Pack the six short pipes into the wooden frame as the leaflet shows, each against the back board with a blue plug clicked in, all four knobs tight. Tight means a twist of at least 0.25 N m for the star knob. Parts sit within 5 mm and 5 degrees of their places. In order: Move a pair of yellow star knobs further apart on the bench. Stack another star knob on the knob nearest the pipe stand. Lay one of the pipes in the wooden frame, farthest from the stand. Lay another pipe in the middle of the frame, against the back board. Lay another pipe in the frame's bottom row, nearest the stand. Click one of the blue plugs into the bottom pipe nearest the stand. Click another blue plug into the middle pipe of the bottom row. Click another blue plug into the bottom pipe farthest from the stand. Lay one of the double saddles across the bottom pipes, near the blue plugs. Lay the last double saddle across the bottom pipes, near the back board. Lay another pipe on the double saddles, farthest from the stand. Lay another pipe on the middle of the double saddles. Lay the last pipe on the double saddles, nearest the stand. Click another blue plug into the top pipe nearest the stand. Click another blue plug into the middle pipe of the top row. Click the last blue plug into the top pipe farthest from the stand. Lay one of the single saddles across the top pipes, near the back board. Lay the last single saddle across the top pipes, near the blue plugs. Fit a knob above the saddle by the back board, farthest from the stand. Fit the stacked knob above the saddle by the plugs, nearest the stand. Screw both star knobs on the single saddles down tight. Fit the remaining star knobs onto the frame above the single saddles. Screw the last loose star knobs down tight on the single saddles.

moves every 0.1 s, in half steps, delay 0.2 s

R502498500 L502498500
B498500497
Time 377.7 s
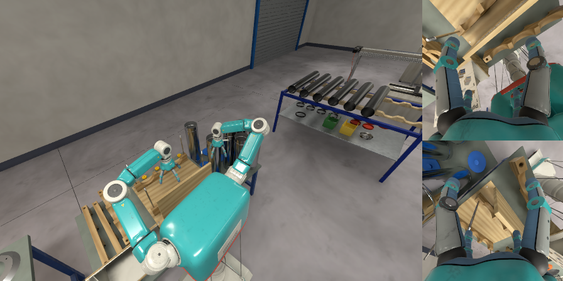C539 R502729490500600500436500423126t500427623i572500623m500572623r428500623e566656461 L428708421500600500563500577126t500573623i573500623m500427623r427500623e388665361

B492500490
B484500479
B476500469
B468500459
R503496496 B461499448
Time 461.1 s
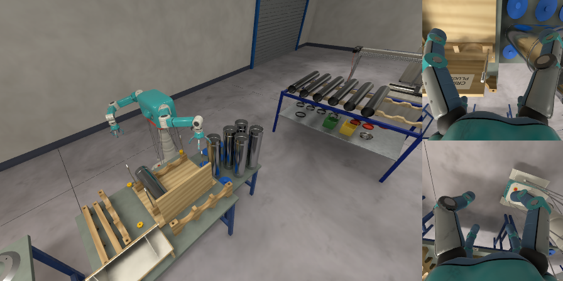C539 R236781627500600500598500521079t500454623i547500623m500546623r453500623e216733697 L466733520500600500505500600126t500587614i587500614m500414614r413500614e400693545

B496500500
B485500500
B471500500
B459500500
B451500500
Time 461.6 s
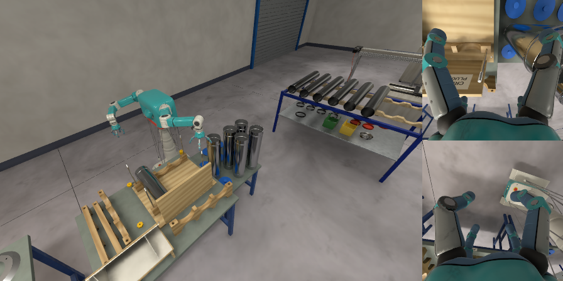C539 R243781633500600500598500522079t500454623i547500623m500546623r453500623e222733701 L473733526500600500505500600126t500587614i587500614m500414614r413500614e405693549

B447500500
B448500500
B455500500
B466500500
B480500500
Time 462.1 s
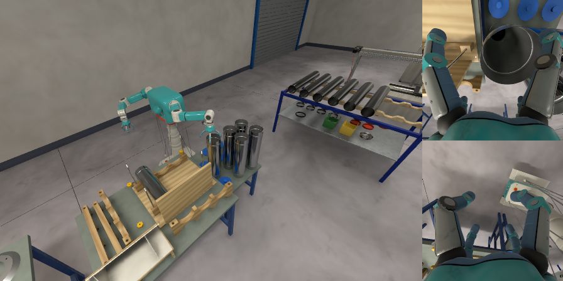C539 R263781651500600500598500522079t500454623i547500623m500546623r453500623e242733719 L494733544500600500505500600126t500587614i587500614m500414614r413500614e425693567

hold
hold
hold
hold
hold
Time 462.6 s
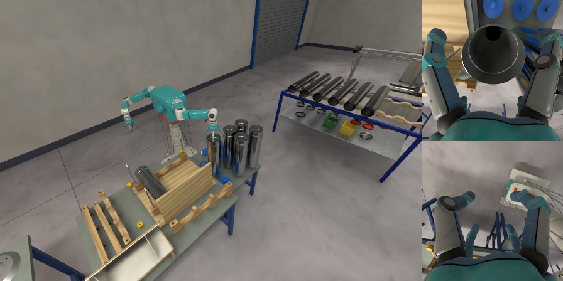C539 R265781653500600500598500521079t500454623i547500623m500546623r453500623e245733723 L495733546500600500505500600126t500587614i587500614m500414614r413500614e429693571

hold
L495522507 B500500500
L492548513
L493552509
L496544502
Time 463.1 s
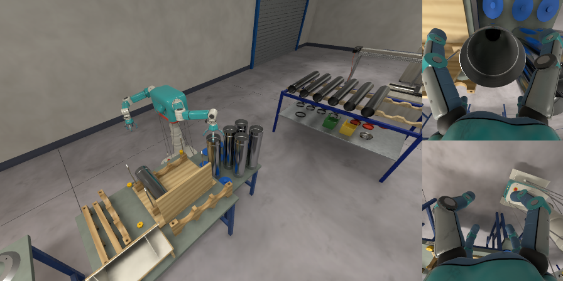C539 R266781653500600500598500521079t500454623i547500623m500546623r453500623e245733723 L494740548500600500505500600126t500587614i587500614m500414614r413500614e426695570

L500526502
hold
hold
hold
Lt500497503i496500503m500503503r506500504
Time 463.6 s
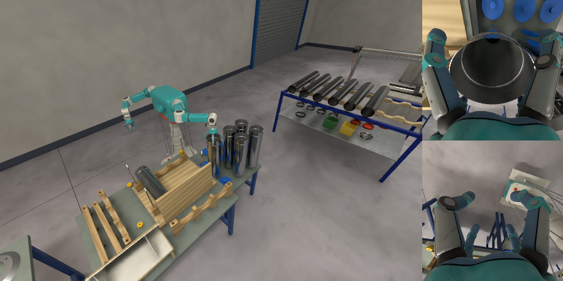C539 R265781653500600500598500522079t500454623i547500623m500546623r453500623e245733723 L494745548500600500505500600126t500587614i587500614m500414614r413500614e425697569

Lt500489508i488500508m500511508r514500509
Lt500488508i488500508r514500508
Lt500487506i487500507m500513507r514500506
Lt500489502i486500503m500514503r515500502
Lt500492501i487500502m500514502r499500500
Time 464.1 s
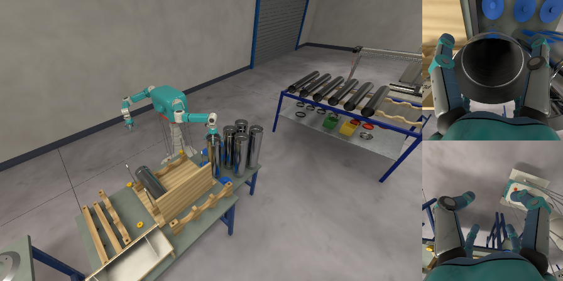C539 R265781653500600500598500521079t500454623i547500623m500546623r453500623e245733723 L494745548500600500505500600126t500575622i576500622m500423621r426500622e425697569

Li502500499m500498499
Lt500502500i493500502m500508503r512500503
Lt500493503i475500504m500527505r537500504
Lt500481504i454500501m499547502r552500500
Lt500474504i450500499m499550500r550500498
hold
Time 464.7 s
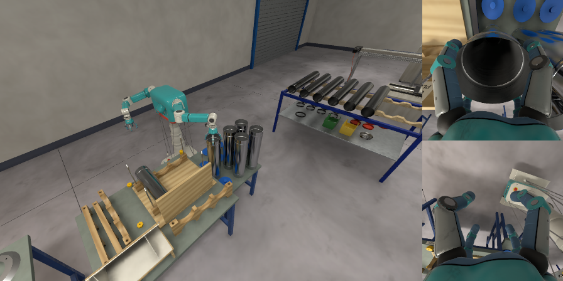C539 R265781653500600500598500522079t500454623i547500623m500546623r453500623e245733723 L494745547500600500506500600122t500567624i567500623m500432623r433500623e425697569

Lm499549499
Lm499549499r550500498
Lm499549499
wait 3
L502474500
L500448502
L489426509500502496500
L472414518499508492500
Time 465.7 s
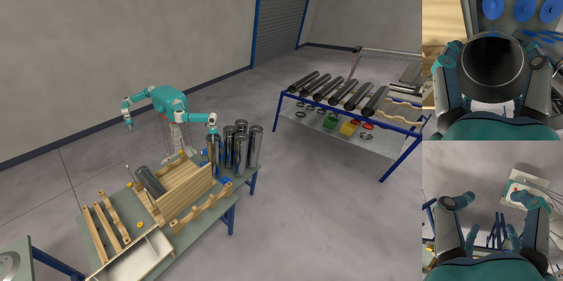C539 R266781653500600500598500522079t500454623i547500623m500546623r453500623e245733723 L494740547500600500506500600121t500567624i567500623m500432623r433500623e426696569

L447420527499514488500
L428432535500518486500e403484498
L418438536500520484500e388468510
L416440537500522482500e387476516
L416442535500524482500i451501499r549501498e394492519
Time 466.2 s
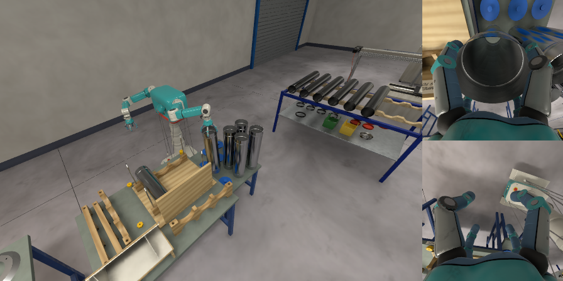C539 R265781653500600500598500521079t500454623i547500623m500546623r453500623e245733723 L481724553510600499517499599121t500567624i567500623m500432623r433500623e405689569

L413444531500524482500i451501499r549501498e398500525
L412442523500526482500i451501499r549501498e401500532
L411440517500528482500i451502499r549502498e408500538
L412442509500530484500i451502499r549502498e415500543
L411444501500532486500i451502499r549502498e416488555
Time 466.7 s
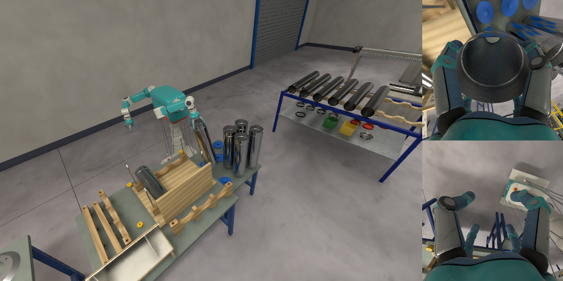C539 R265781653500600500598500521079t500454623i547500623m500546623r453500623e245733723 L454708561526596493542495591122t500567624i567500623m500432623r433500623e377688577

L410444493498532486500i451502499r549502498e419478564
L410446487498532486500i451502499r549502498e427486563
L409452481498534486500i451502499r549502498
L406460477498534486500i451502499r549502498
L405468478496532486500i451502499r549502498
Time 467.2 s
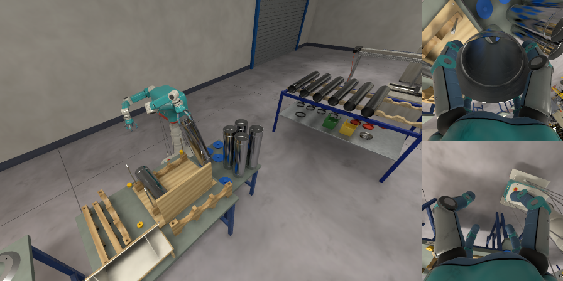C539 R265781653500600500598500521079t500454623i547500623m500546623r453500623e245733723 L432696559532593485565490576122t500567624i567500623m500432623r433500623e357685593

L403476480494532487500i451502499r549502498
L403486480494532485500i451502499r549502498
L401494480494532483500i451502499r549502498
L401498482494532483500i451502499r549502498
L401502484494530481500i451503499r549502498e469564528
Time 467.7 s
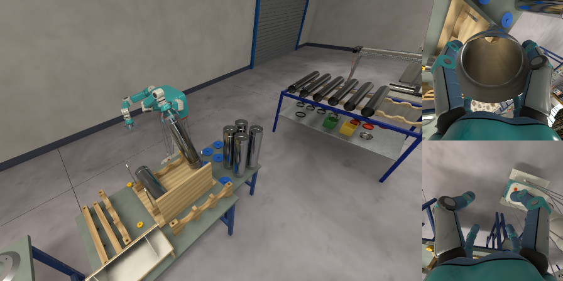C539 R265781653500600500598500521079t500454623i547500623m500546623r453500623e245733723 L402692551536589471585482550121t500567624i567500623m500432623r433500623e345691606

L403506484493530479500t500477503i451503499r549503498e479582511
L405510478495530476500i451503499r549503498e485572508
L406510473495528474500i451503499r548503498e491564507
L413510468493528475500i451503499r548503498e493554509
L432518456493526473500i451503499r548503498e497542504
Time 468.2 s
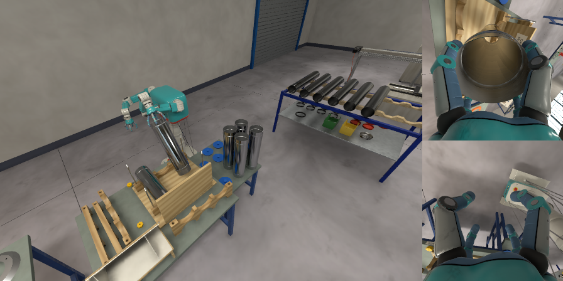C539 R265781653500600500598500521079t500454623i547500623m500546623r453500623e245733723 L377695545540583460591468526121t500567624i568500623m500432623r434500623e340708610

L450522442493522473500i451503499r548503498e500536502
L488520439491514479500i451503499m500550499r548503498e505522491
L525516440488508487500i450503499r548503498e510520483
L544510448489502489500i450503499r548503498
L545508458i450503499m501550499r548503498
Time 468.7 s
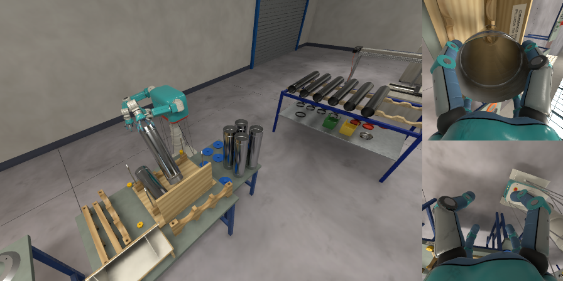C539 R265781653500600500598500521079t500454623i547500623m500546623r453500623e245733723 L364702530545574450588452509121t500567624i568500623m500432623r434500624e341714607

L528500478491500493500i450503499m501550499r548503498
L507494495i450503499m501550499r547503498
Li450503499m501550499r547503498
L503490506491498493500i450503499m501550499r547503498
L502492504491498491500i450503499m501550499r547503498
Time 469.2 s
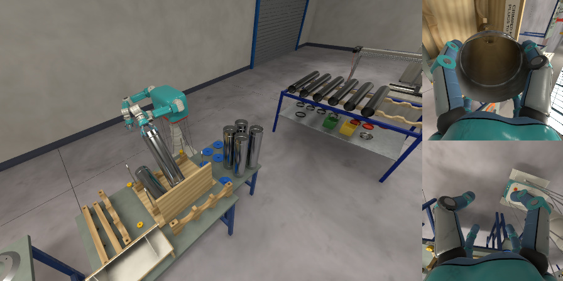C539 R265781653500600500598500521079t500454623i547500623m500546623r453500623e245733723 L371705522546572448587451509121t500567624i568500623m500432623r434500624e343715603

Li450503499m501550499r547503498
L500490504491500493500i450503499m502550499r547503498
Li450503499m502550499r547503498e503514496
Li450504499m502550499r547504498e510520487
Li450504499m502550499r547504498e516528480
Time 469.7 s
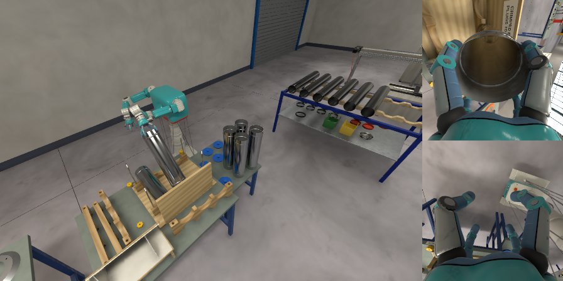C539 R265781653500600500598500521079t500454623i547500623m500546623r453500623e245733723 L371705522548570447586449510121t500567624i568500623m500432623r434500624e343716603

L504514503491500491500i450504499m502550499r547504498e510544487
L508542503487500490500i450504499m502550499r547504498
L510560503486500488500i450504499m502550499r547504498
L505560505489502489500i450504499m502550499r547504498
L501558510491500491500t501477503i450504499m502550499r547504498
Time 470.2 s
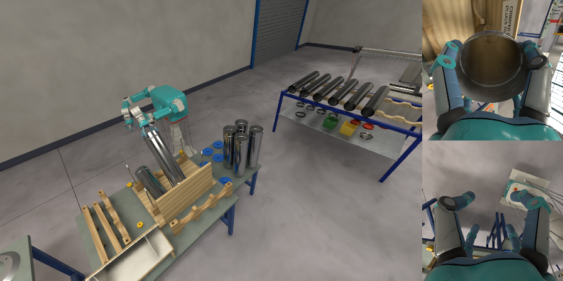C539 R265781653500600500598500522079t500454623i547500623m500546623r453500623e246733723 L372714521550567445584447512121t500567624i568500623m500432623r434500624e345728604

L499558510491500491500t501477503i450504499m503550499r547504498
L488562520486500488500t501477503i450504499m503550499r547504498
L474570533482500484500t501477503i450504499m503550499r547504498e510586549
L467582540480498482500t501477503i450504499m503550499r547504498e530606549
L469588540477500481500t501477503i450504499m503550499r547504498e552612542
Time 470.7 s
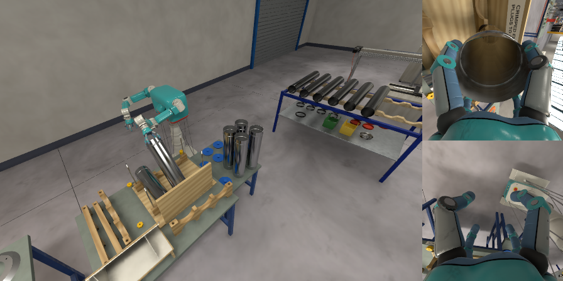C539 R265781653500600500598500522079t500454623i547500623m500546623r453500623e245733723 L370731525553561441581444514121t500567624i568500623m500432623r434500624e346746614

L472592538479500480500t501477503i450504499m503550499r547504498e565606536
L472592536480500482500t501477503i450504499m503550499r546504498e572594527
L473594530477500481500t501477503i450504499m503550499r546504498e571580521
L479596527479500480500t501477503i450504499m503550499r546504498e565564524
L483596522479502480500t501477503i450504499m503550499r546504498e561550517
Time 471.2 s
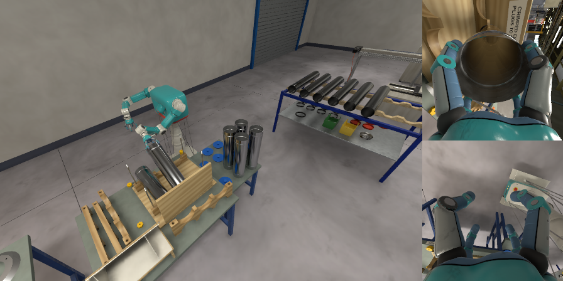C539 R265781653500600500598500522079t500454623i547500623m500546623r453500623e245733723 L362757534561541432572435526121t500567624i568500623m500432623r434500624e363774624

L488600518479500480500t501477503i450504499m503550499r546504498e552538512
L493602511477500481500t501477503i449504499m503550499r546504498e539526507
L495602507478500483500t501477503i449504498m503550499r546504498e528516501
L497592504480500482500t501477503i449504499m504550499r546504498e517506492
L500580502482500484500t501477503i449504498m504550499r546504498e510500483
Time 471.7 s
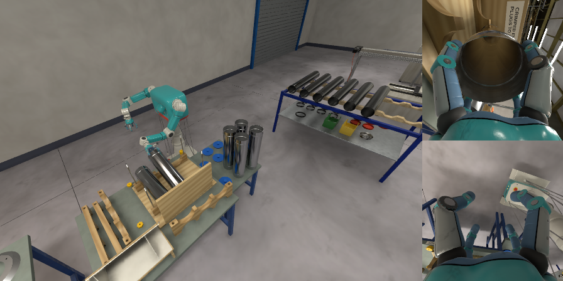C539 R265781653500600500598500521079t500454623i547500623m500546623r453500623e245733723 L358786539566515426560430539121t500567624i568500623m500432623r434500624e376783627

L505558495486500488500t501477503i449504498m504550499r546504498e505494477
L511538491491500491500t501476503i449504498m504549499r546504498e503492479
L516522486493500495500t501477503i449504498m504549499r546504498e506494483
L522510483t501477503i449504498m504550499r546504498e513500488
L521502487t501477503i449504498m504550499r546504498e516502496
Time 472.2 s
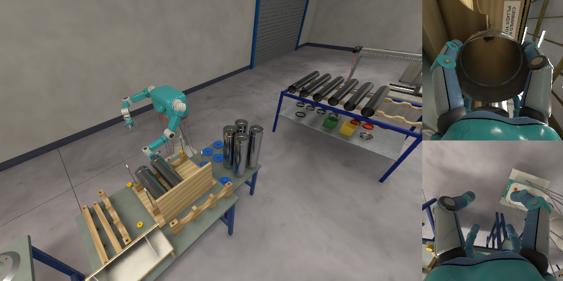C539 R265781653500600500598500521079t500454623i547500623m500546623r453500623e245733723 L358803538567498426551429548121t500567624i568500623m500432623r434500624e376782621

Lt501476504i449504499m504549500r545504499e514504500
Lt501476504i449504499m504549500r545504499
Lt501476503i449504498m504549499r545504498
L517498494502502504500t501479504i454503500m503545501r541503500
L516498496t500491502i479502504m502520504r519502503
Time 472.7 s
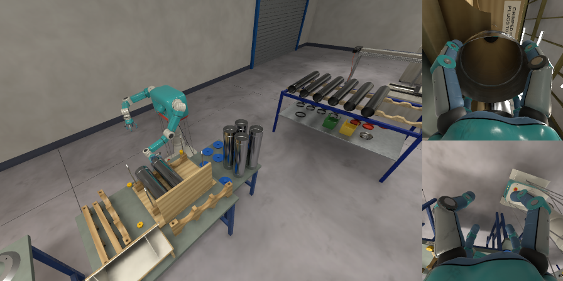C539 R265781653500600500598500521079t500454623i547500623m500546623r453500623e245733723 L359804536567497426551429548121t500567624i568500623m500432623r434500623e376782620

L514500496t500501500i501500500m500500501r500500501
L512500499t500502500i502500500m500498500r499500500
L510498501t500502501i503500501m500498501r498500501
L506498501502500502500t500503500i503500501m500498501r498500501
L502498504t500509496i509500497m500495498r492500497
